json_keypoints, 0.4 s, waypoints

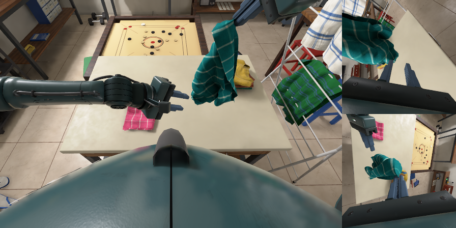R 453 -145 1199, 54 21 -82, 76 29 57, 2. L 420 -34 963, 34 -75 -57, -45 40 -80, 32. Base. Head 0 55. Camera 101 0 1352, 57 0 -82, 0 -100 0
{"right": {"points": [388.6, -170.1, 1296.8, 444.6, -148.5, 1192.3, 461.3, -142.1, 1204.9]}, "left": {"points": [379.2, 55.6, 1030.9, 407.9, -23.8, 941.8, 431.5, -44.7, 983.2]}, "base": [0.0, 0.0, 0.000], "head": [0.001, 0.961]}

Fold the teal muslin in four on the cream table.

{"right": {"points": [388.6, -170.0, 1296.8, 444.3, -148.6, 1192.1, 461.5, -141.9, 1205.1]}, "left": {"points": [362.6, 35.0, 1028.6, 406.9, -38.0, 940.4, 420.5, -63.5, 983.7]}, "base": [0.0, 0.1, 0.000]}
